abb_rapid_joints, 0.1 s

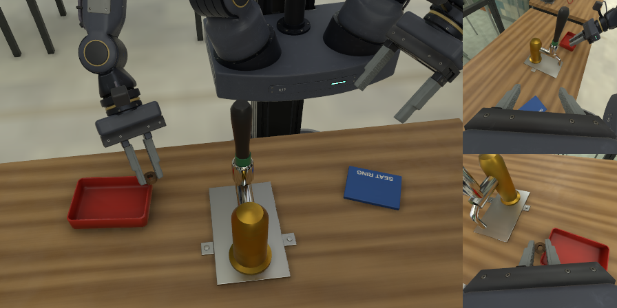R joints 42 16 3 116 55 23 69, 447 -391 68, 61 20 -77, 31 -95 0, 21. L joints -22 23 -6 99 30 41 104, 493 -9 220, 23 -66 -72, -94 -34 0, 79. Torso joints 456. Camera 973 -305 658, -68 8 -73, 16 99 -4
T_ROB_R: MoveAbsJ [42.5,16.5,3.1,116.5,54.7,23.0,68.5], vmax, fine, tool0;
T_ROB_R: g_MoveTo 21.2;
T_ROB_L: MoveAbsJ [-22.0,23.5,-6.1,99.2,30.1,41.0,103.8], vmax, fine, tool0;
T_ROB_L: g_MoveTo 79.4;
Set_torso [455.7];

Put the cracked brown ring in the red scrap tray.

T_ROB_R: MoveAbsJ [42.3,18.1,-0.4,110.9,53.7,23.2,74.6], vmax, fine, tool0;
T_ROB_R: g_MoveTo 15.5;
